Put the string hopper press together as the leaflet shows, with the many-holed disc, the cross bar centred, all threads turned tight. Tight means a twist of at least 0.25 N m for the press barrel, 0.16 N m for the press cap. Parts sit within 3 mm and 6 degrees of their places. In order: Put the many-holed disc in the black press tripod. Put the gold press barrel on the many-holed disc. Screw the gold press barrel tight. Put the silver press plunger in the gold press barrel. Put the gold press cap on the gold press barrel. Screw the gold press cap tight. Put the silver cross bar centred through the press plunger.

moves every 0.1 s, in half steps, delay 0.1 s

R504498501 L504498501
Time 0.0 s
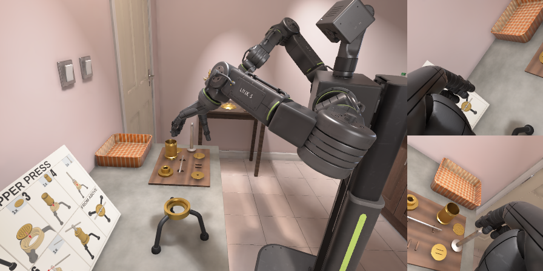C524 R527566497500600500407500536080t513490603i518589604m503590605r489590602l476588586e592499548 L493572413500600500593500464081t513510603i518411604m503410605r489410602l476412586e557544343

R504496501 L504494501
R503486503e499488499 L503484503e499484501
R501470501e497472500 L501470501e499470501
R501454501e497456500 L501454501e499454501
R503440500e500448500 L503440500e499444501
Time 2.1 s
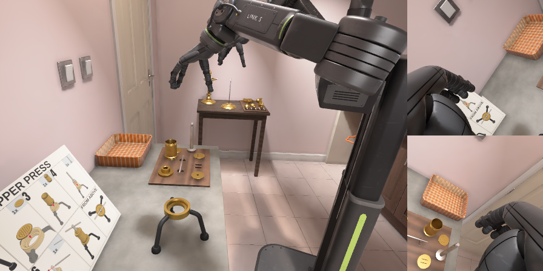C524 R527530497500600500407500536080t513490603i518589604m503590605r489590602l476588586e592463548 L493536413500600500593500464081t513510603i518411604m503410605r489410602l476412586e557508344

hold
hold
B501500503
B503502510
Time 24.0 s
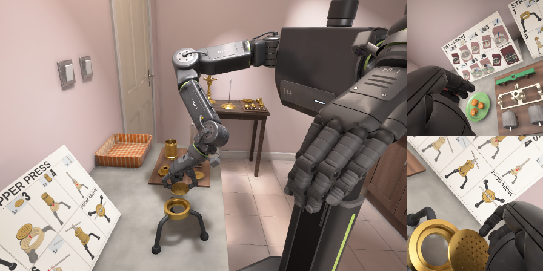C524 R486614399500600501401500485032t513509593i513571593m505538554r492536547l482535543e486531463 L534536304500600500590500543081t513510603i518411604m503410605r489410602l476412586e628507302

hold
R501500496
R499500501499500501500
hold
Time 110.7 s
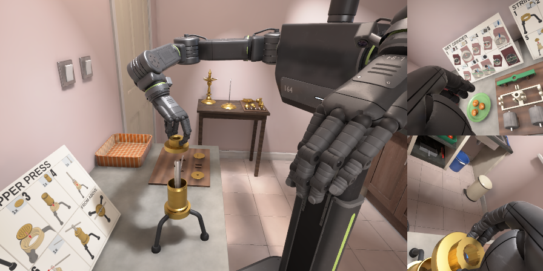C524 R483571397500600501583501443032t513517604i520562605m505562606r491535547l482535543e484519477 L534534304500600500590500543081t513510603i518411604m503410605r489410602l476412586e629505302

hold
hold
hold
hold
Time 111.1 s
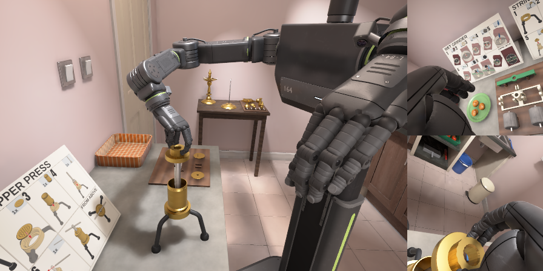C524 R484575396500600499584500445032t513517604i520562605m505562606r491535547l482535543e485521477 L534534304500600500590500543081t513510603i518411604m503410605r489410602l476412586e629505302

hold
R500516503
R499536504499500499500
R499560504
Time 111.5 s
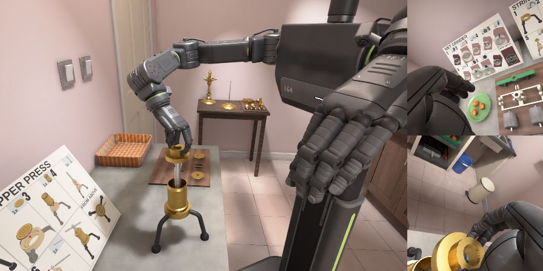C524 R484576396500600499584500445032t513517604i520562605m505562606r491535547l482535543e485523476 L534534304500600500590500543081t513510603i518411604m503410605r489410602l476412586e629505302

R500572503
R500576503
R503572503t500521495i499490498m499488496r500501499e507532487
R502558504e504522484
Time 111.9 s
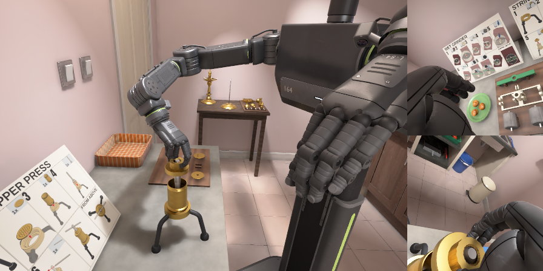C524 R483587396501600499584499445032t513517604i520562605m505562606r491535547l482535543e485528475 L534534304500600500590500543081t513510603i518411604m503410605r489410602l476412586e629505302

R502544504e504516490
R502530504
R503520503
R500510503500500500500
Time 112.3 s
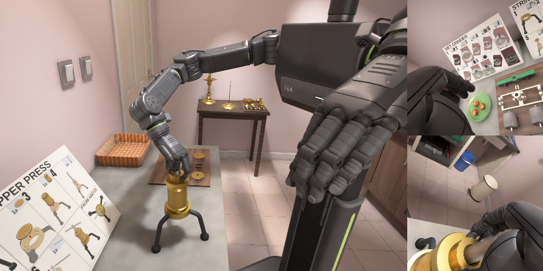C524 R483596396501600499584499445032t512517605i520561605m505562606r491536547l482535543e486531474 L534534304500600500590500543081t513510603i518411604m503410605r489410602l476412586e629505302

hold
hold
hold
R500502503501546501500t501519495m500489496
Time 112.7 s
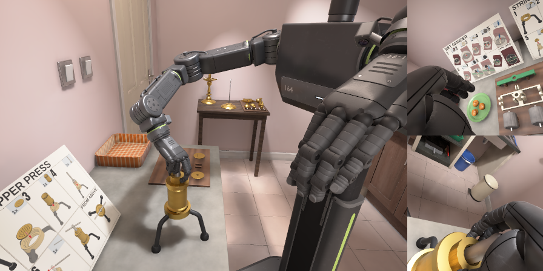C524 R483597396501600499584499445032t512517605i520562605m505562606r491536547l482535543e486532473 L534534304500600500590500543081t513510603i518411604m503410605r489410602l476412586e629505302

R500500503501590501500t501518495i499491498
R502500504501622501500t501516496i499492498m500490497e502468581
R502500504500628500500t500515497
R503500503499622499500t500514497i499493499m500491498e501460547
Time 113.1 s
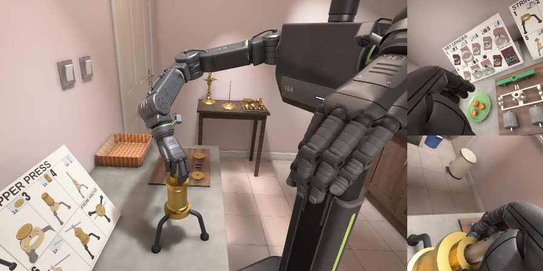C524 R483597396499600501557501418032t512517604i521562605m505562605r491536547l482535543e487530481 L534534304500600500590500543081t513510603i518411604m503410605r489410602l476412586e628505302

R504500501497614497500e510506542
R504500501496612499500e519546536
R503500503497622500500t502514497
R501500501497634503500t502510498i499496499m500494498
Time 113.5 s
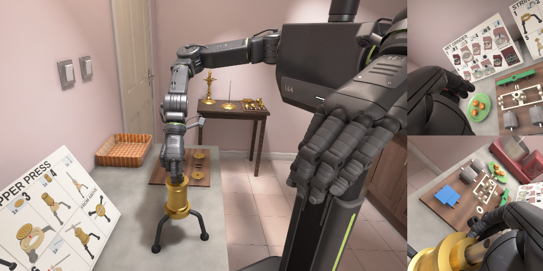C524 R484597396501600502493502400032t510517604i521561605m505562605r491536547l482535543e488528489 L534534304500600500590500543081t513510603i518411604m503410605r489410602l476412586e628505302

R499500501497642503500t501503500i500499500m500498500
R500500500496636504500t500499500i500501500m500500501e510562442
R499498501496596504500t500498500i500501500m500501500
R499498501497542503500t500498500i500502500m500501500
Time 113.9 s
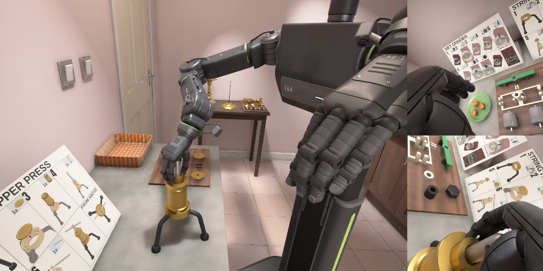C524 R484597396501600501420501440035t510516604i521563605m505564606r491536547l482535543e491542484 L534534304500600500590500543081t513510603i518411604m503410605r489410602l476412586e628505302

R500500503499468501500t501498500i500502500m500502499
R502500504500412500500t501495500i500505500m500505500r500500501l500500501e492456544
R503500506500376500500t502495500i499505500m500504500r500499503l500499503
R503496506499364499500t502497500
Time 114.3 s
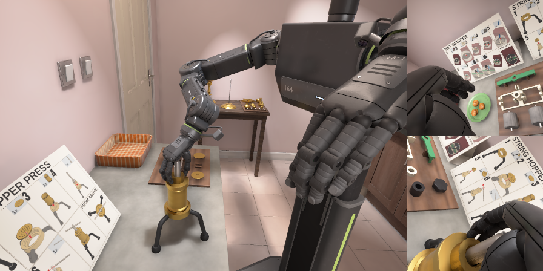C524 R484598396501600501432501426042t511512604i521566605m505567605r491536547l482535543e490537488 L534534304500600500590500543081t513510603i518411604m503410605r489410602l476412586e628505302

R500494506497370500500r500498505l501498505
R497494503496380499500r500500503l500500503
R493494502496388499500r500500503
R494494500496386499500r500500502l500500501
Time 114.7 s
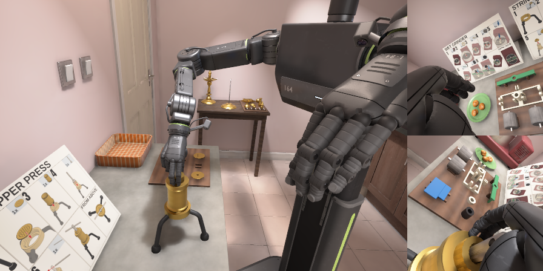C524 R484598397500600502500502400046t512510604i520569605m505569605r491535552l482533548e487527488 L534534304500600500590500543081t513510603i518411604m503410605r489410602l476412586e628505302

R497494500496378499500t500505500i500496500m500496500r500499503l501499502
R501494501496368496500i500495500m500495500e497532427
R504494501496376496500t500505500i500495500m500495500
R506494500496414496500t500504500i500495500m500499500
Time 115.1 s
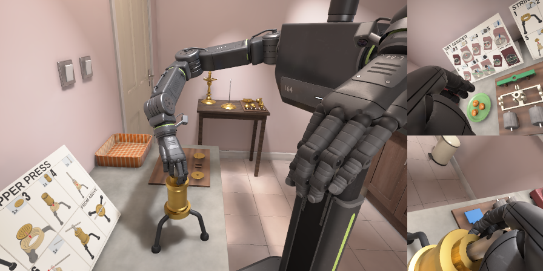C524 R483598397499600501565502424039t512513604i520566605m505566606r492534555l482533550e486531478 L534534304500600500590500543081t513510603i518411604m503410605r489410602l476412586e629505302

R503496500499468499500t500504500i500501500
R503498503500540500500t501500500i500499500m500499499
R502500504501592501500t500505499i500497499m500496499r500500499e501478564
R502500504500620500500t501510498i499494499m500494498r500500497l500500498
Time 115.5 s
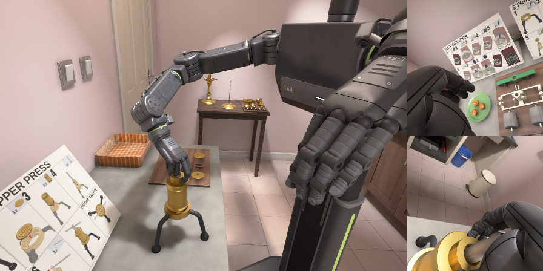C524 R483597396500600500578500438037t513515605i520565605m505565605r492534555l482533550e486532476 L534534304500600500590500543081t513510603i518411604m503410605r489410602l476412586e629505302

R501498501499626501500t501513498i499493499m500493499
R504498501497620500500t502511498l501500498e502466545
R506496500496614499500t502511498i499492499m500492498r500500498l501501498e512512541
R506498500496614499500r500500498
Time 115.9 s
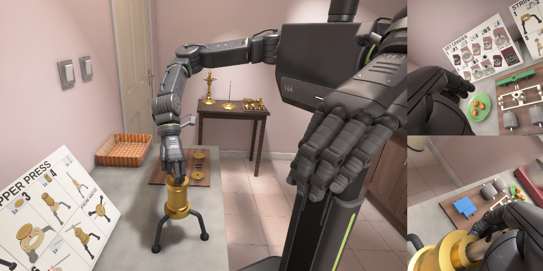C524 R483598397499600503520503402033t512518604i520563605m505564605r492534553l482533548e486526486 L534534304500600500590500543081t513510603i518411604m503410605r489410602l476412586e629505302

R503498500496624502500t502512498r500500498l500500498
R501496499494636503500t502507499i500496499m500496499r500500499l500500499
R499496499496644504500t501501500i500499500m500499500r500500501l500500501
R499496499496628504500t500499500i500501500m500501500e509558443
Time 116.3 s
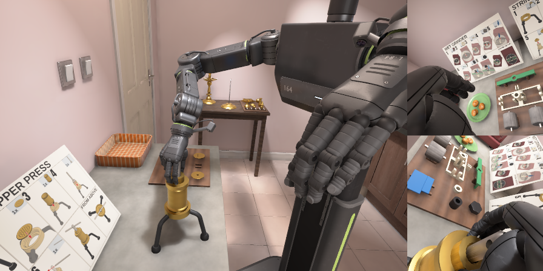C524 R484598396501600503454503411033t511517604i520563605m505563605r492534551l482533546e490535489 L534534304500600500590500543081t513510603i518411604m503410605r489410602l476412586e629505302

R499496499496586504500t500499500i499502500m500502500
R499496499497526503500t500498500i499503500m500502500
R501498501499456501500t501498500i500503500m500503500
R502498504500402500500t501497500i500504500m500503500e492452547
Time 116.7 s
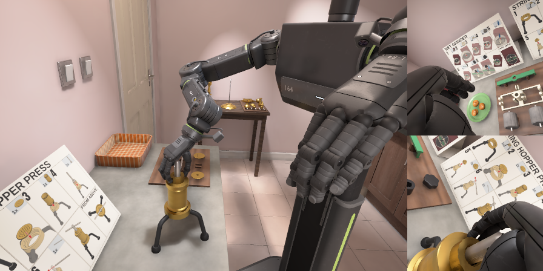C524 R484597396500600500415501447039t511514604i520565605m505565605r492534552l482533547e491541484 L534534304500600500590500543081t513510603i518411604m503410605r489410602l476412586e628505302

R503498508500372500500t501497500
R502496507499364499500t500498500
R500494506496372499500m500501500r500500502l500500501
R496494502496384499500t500499500
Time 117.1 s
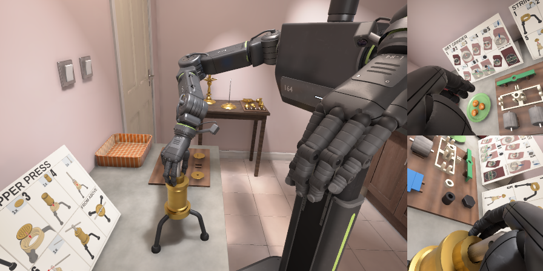C524 R484598397501600503461503408044t512511604i520568605m505568605r492534552l482533547e489533489 L534534305500600500590500543081t513510603i518411604m503410605r489410602l476412586e629505302

R493494502496388499500l500500501
R494494500496384499500r500500501l500500501
R499492499494376497500t501505500i500495500m500495500r500500502l500499502
R503494500496368496500e495532420
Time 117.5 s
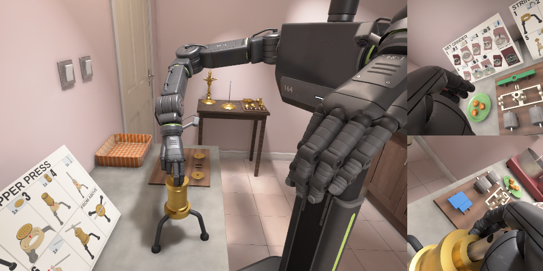C524 R483598397499600503536503407045t512510604i520568605m505568605r492534554l482533549e487529484 L534534304500600500590500543081t513510603i518411604m503410605r489410602l476412586e629505302

R503494500496382496500i500495500m500495500
R503496500496422496500t500504500i500501500m500501500
Rt500501500i501500500m501500500
R502496504500488500500t500504500i500498500m500498500r500500499
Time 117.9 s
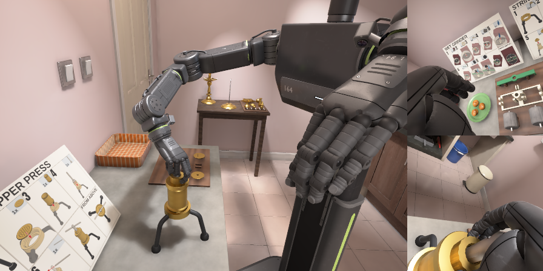C524 R483597396500600500582499443037t513515604i520565605m505565605r492534556l482532550e486532474 L534534304500600500590500543081t513510603i518411604m503410605r489410602l476412586e629505302

R502498504t500509499i500494500m500495499r500500498l501501498
Rt500513497i499493499m500493498r500500497
R501500501500506500500t500510498i499496499m500495499
R501500501501542501500t500512498i499494499m500493499r500500498l501500498
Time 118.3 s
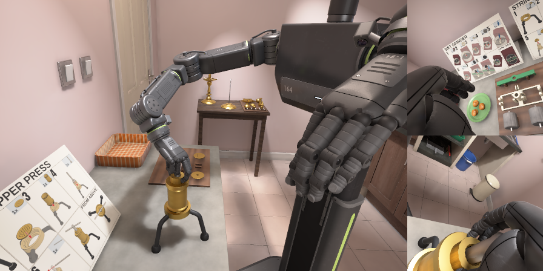C524 R483597397500600500584500446033t513517604i520562605m505563605r492534553l482533548e486532473 L534534304500600500590500543081t513510603i518411604m503410605r489410602l476412586e629505302

R504500501500586503500r500500498e501480564
R504500501500614503500r500500498l500500498
R503500503499622501500t501514497i499494499r500500498l500500498
R501500501497618500500r500500498l500500498
